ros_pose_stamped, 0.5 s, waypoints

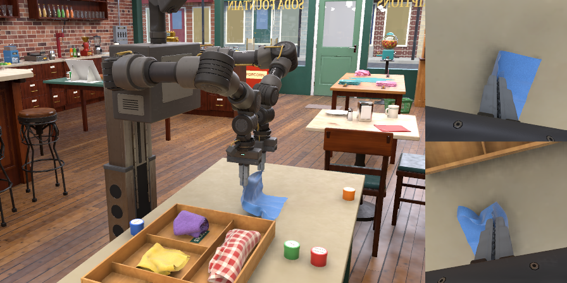R 452 -91 136, 0 0 -100, -100 -9 0, 2. L 434 115 124, 0 0 -100, 100 9 0, 2. Base. Camera 1000 -1350 657, -45 85 -26, 88 47 0
right_pose: {position: {x: 0.4518, y: -0.0910, z: 0.1357}, orientation: {x: -0.739, y: 0.673, z: 0.002, w: 0.001}}
right_gripper: {position: 0.0018}
left_pose: {position: {x: 0.4335, y: 0.1149, z: 0.1243}, orientation: {x: 0.674, y: 0.738, z: -0.001, w: 0.001}}
left_gripper: {position: 0.0015}
base: {forward: 0.0000, left: 0.0000, turn_left: 0.000}

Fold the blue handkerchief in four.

right_pose: {position: {x: 0.4842, y: -0.0861, z: 0.1185}, orientation: {x: -0.741, y: 0.671, z: 0.025, w: -0.023}}
right_gripper: {position: 0.0000}
left_pose: {position: {x: 0.4644, y: 0.1192, z: 0.1102}, orientation: {x: 0.674, y: 0.738, z: -0.001, w: 0.001}}
left_gripper: {position: 0.0000}
